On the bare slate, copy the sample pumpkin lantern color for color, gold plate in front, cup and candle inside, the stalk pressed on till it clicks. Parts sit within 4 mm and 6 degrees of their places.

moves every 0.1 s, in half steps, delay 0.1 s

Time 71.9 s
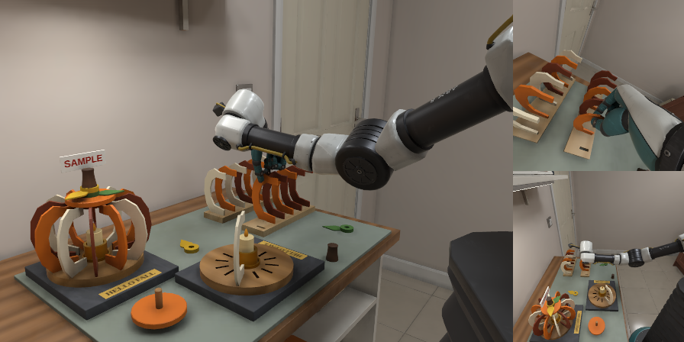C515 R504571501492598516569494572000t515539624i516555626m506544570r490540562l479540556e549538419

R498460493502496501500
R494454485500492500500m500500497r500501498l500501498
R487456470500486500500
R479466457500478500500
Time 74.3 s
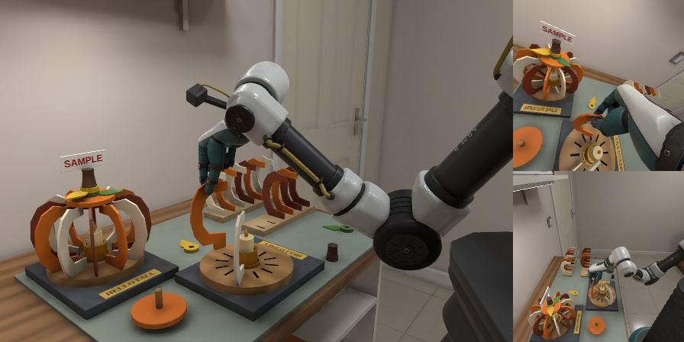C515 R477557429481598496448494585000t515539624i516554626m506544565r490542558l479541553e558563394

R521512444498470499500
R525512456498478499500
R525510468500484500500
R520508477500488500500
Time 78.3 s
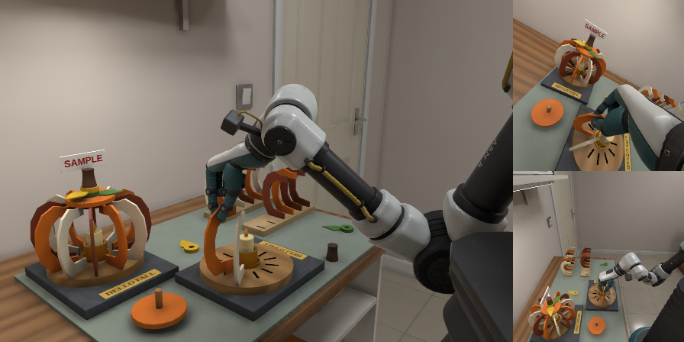C515 R484564417483598493429492570000t515539624i516554626m506544565r490542558l479541553e571569390

R501508498
R501508498t502507498
R501506496
R501504496t502505499i501494498
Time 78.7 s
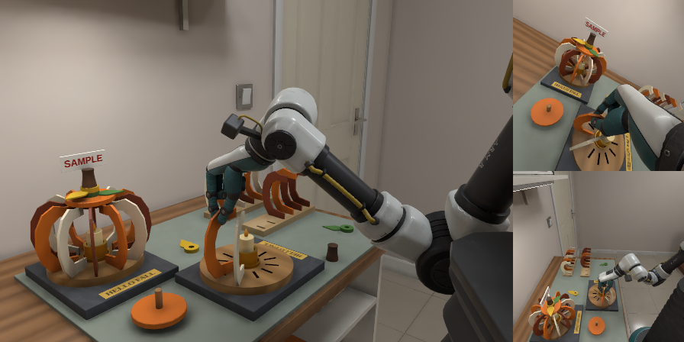C515 R484566417483598493429492570000t515539624i516554626m506544565r490542558l479541553e572569389

Rt500502500i500498500
Rt500499500i500501500
Rt500497500i500503500
Rt500495499i500505499
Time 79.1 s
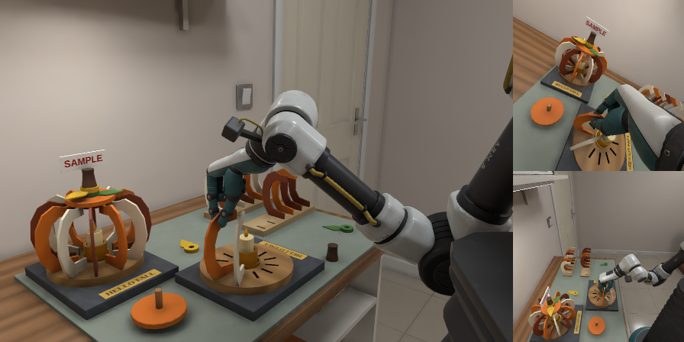C515 R484567417483598493429492570000t515538625i516555626m506544565r490542558l479541553e573569389

Rt500493499i499508499m500499503r500500502l500498502
Rt500496500i499506500m500498504r500500504l500498503
Ri499503500m500500507l500499502
Rm500500505r500500503l500500502
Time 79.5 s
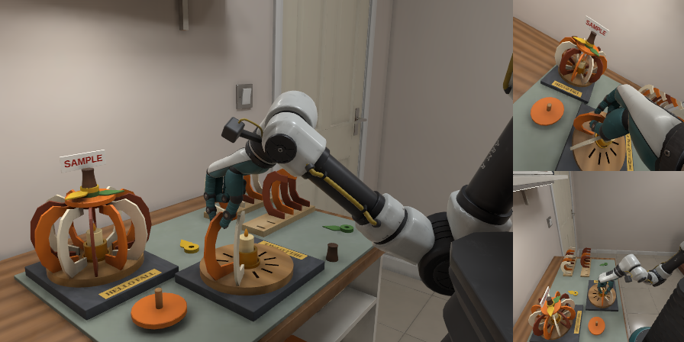C515 R484567417483598493429492570006t515532624i516562625m506543567r490542560l478540555e573569389

R499490497m500501504l500500502
R499482497m500500502r500500502
R501466498m500500502l500500502
R501454498r500500502
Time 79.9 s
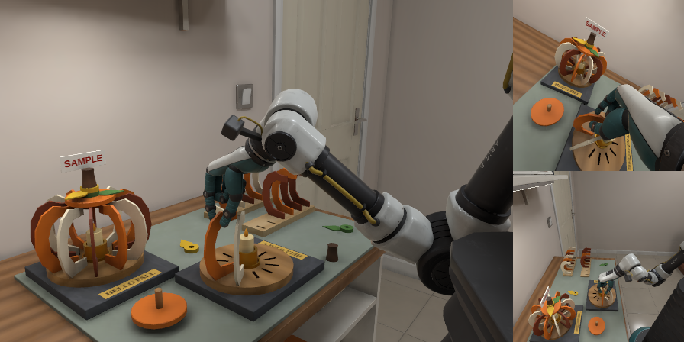C515 R484566417483598493429492570006t515532624i515562625m507543573r490542563l478539557e572569389

R500446506502504501500r500499501l501500502
R501448517500510500500
R503464535500518500500r500499501
R505480548500526500500
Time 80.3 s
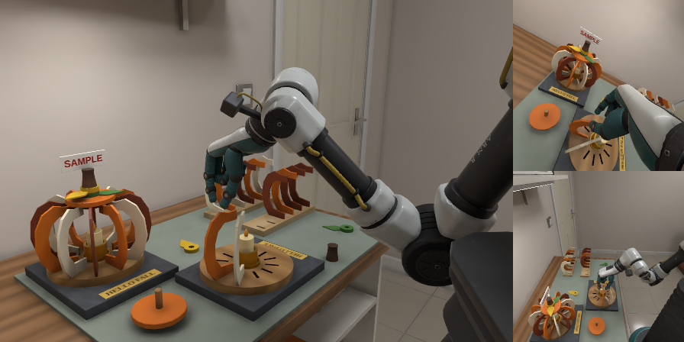C515 R484557419482598494431492572006t515532625i515562625m507543574r490541565l479539559e567566393

R506494563501532498500r500499501
R506496571501536498500
R507498580503540499500
R509500581502540501500
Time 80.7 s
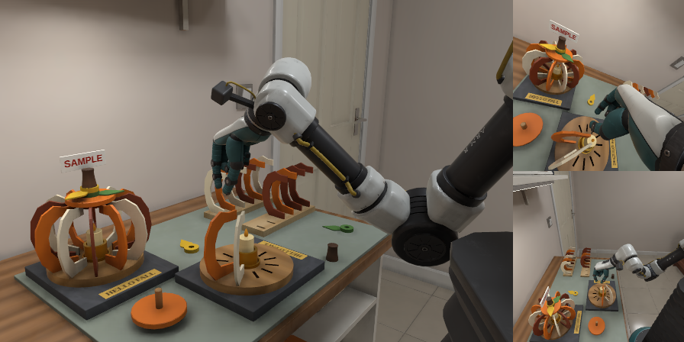C515 R485555431482598497446493584006t515532625i515562625m507543574r490540566l479539559e567562401

R512502582502542501500
R514504583500542500500
R514504583501542498500
R516502584503542499500
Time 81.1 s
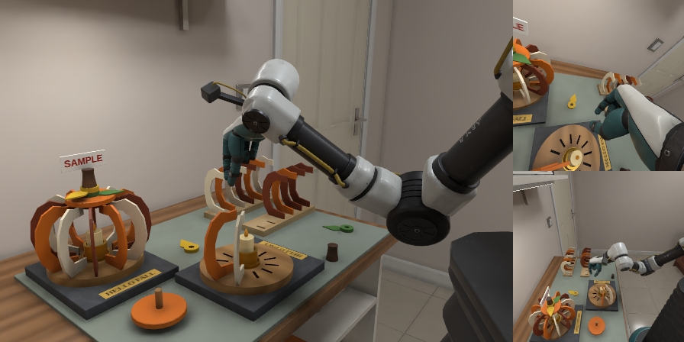C515 R487556447482598502471493595006t515532625i515562625m507543574r490540566l479539559e567558409

R518502584502542501500
R520504585502542501500
R523504584500542500500
R524504584500542500500
